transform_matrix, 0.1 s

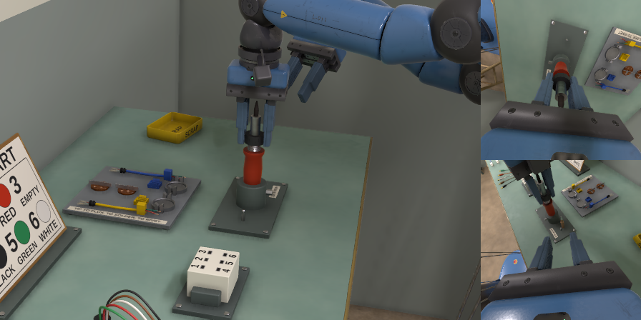R 384 -370 165, 59 49 -64, 65 -76 1, 36. L 492 -237 133, 0 0 -100, 92 -39 0, 32. Base. Camera 816 876 593, -24 -89 -40, -97 24 5
right matrix: 0.486 0.646 0.588 0.384 0.419 -0.763 0.493 -0.370 0.767 0.007 -0.642 0.165; gripper: 0.036
left matrix: 0.389 0.921 -0.001 0.492 0.921 -0.389 -0.001 -0.237 -0.001 -0.001 -1.000 0.133; gripper: 0.032
base: 0.000 0.000 0.000

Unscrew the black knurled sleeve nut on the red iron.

right matrix: 0.486 0.646 0.588 0.384 0.420 -0.763 0.492 -0.369 0.767 0.008 -0.642 0.165
left matrix: -0.055 0.999 -0.001 0.492 0.999 0.055 -0.001 -0.235 -0.001 -0.001 -1.000 0.134; gripper: 0.000
